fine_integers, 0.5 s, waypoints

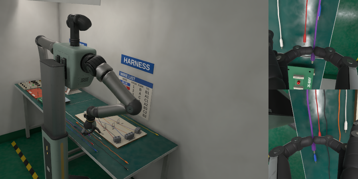R 85 -126 87, 6 29 -96, 100 -4 5, 0, tips 0 -10 128, 23 86 142, 0 7 130, -23 88 140. L 84 507 85, 6 -15 -99, -100 -3 -5, 0, tips 0 10 128, 23 -84 142, 0 -8 130, -23 -87 141. Base. Camera -666 -1316 977, 67 66 -34, 72 -68 9
8543,-12628,8691,-21174,-20526,-3690,0,0,-954,12810,2303,8639,14166,0,721,13001,-2303,8824,14003,8407,50726,8526,21902,-21402,2286,0,0,960,12819,2303,-8435,14230,0,-768,12999,-2303,-8718,14087,0,0,0

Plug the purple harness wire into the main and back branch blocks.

18635,-17392,10506,-21152,-20372,-4418,0,0,280,12111,2303,8774,14068,0,-1193,11709,-2303,7782,14545,18400,45943,10365,21802,-21269,2912,0,0,29,12220,2303,-7628,14587,0,735,12003,-2303,-8020,14519,-8,3,1
